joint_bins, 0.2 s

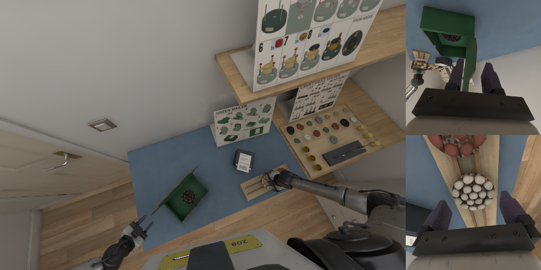R joints -8 63 -58 93 36 -37 -56, 165 -443 65, 0 0 -100, -98 -19 0, 94. L joints -9 74 -81 122 -58 -30 82, 114 292 201, 45 -44 -78, 77 63 9, 36. Torso joints 751. Base. Head -12 69. Camera 215 -11 975, 35 -7 -93, -20 -98 0

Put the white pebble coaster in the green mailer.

131 121 126 116 130 132 123 255 128 128 128 128 128 128 128 97 128 128 128 128 128 128
